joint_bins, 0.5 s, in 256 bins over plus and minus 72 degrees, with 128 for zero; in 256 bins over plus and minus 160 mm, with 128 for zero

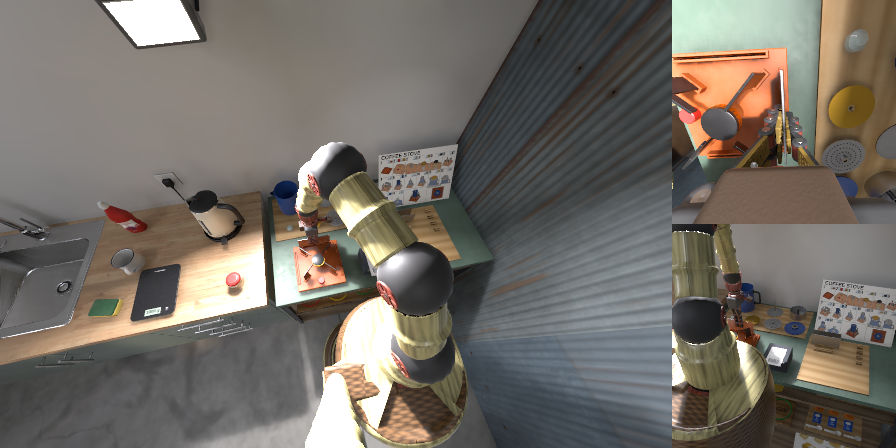R joints -26 30 41 85 0 24 -69, 520 240 941, 0 -1 -100, 100 10 0, 2. Torso joints 424. Base. Camera 45 188 1899, 50 -6 -87, -11 -99 0

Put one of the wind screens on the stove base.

128 128 128 128 128 128 128 0 128 128 128 128
